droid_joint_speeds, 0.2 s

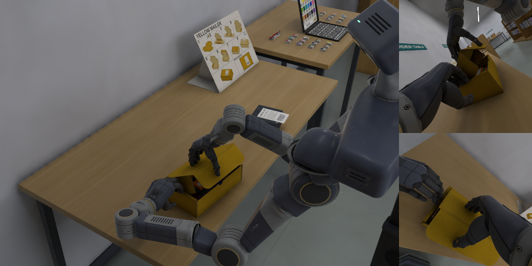R joints -31 43 -15 81 -12 -100 39, 499 84 142, -9 0 -100, 100 1 -9, 87, tips 15 -5 124, 21 97 125, 3 97 126, -13 98 122, -28 98 106. L joints 33 38 -14 47 87 -100 -99, 525 196 70, 13 -67 -73, -13 72 -68, 31, tips 15 -24 124, 21 -71 125, 4 -70 125, -13 -71 122, -27 -73 109. Torso joints 571. Base. Camera -209 944 1040, 53 -63 -57, -76 -65 1

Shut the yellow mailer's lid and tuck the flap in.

[0.06, -0.25, -0.14, 0.07, -0.26, 0.46, 0.11, 0.25, 0.000, 0.000, 0.000, 0.000, 0.000, 0.000, 0.000, 0.000, 0.000, 0.000, 0.000, 0.000, 0.000, 0.000, 0.000, 0.00, 0.01, 0.00, -0.02, 0.00, 0.00, -0.01, 0.83, 0.000, 0.000, 0.000, 0.000, 0.006, -0.001, 0.000, 0.000, 0.000, 0.000, 0.000, 0.000, 0.000, 0.000, 0.000, 0.000, 0.000, 0.000, 0.00]
